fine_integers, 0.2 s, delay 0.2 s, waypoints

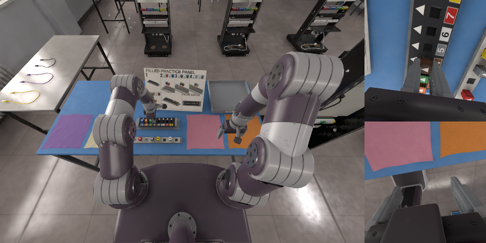R 318 -246 201, -1 0 -100, 0 -100 0, 94. L 507 194 61, 1 1 -100, -100 1 -1, 21. Base. Camera 11 0 852, 52 0 -85, 0 -100 0
31777,-24636,20125,31406,9,-143,9400,50671,19398,6077,-22074,22231,-26,2070,0,0,0

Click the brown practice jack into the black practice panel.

31789,-24591,20130,31405,1,-17,9400,50643,19380,5546,-22104,22254,11,0,-8,-4,0
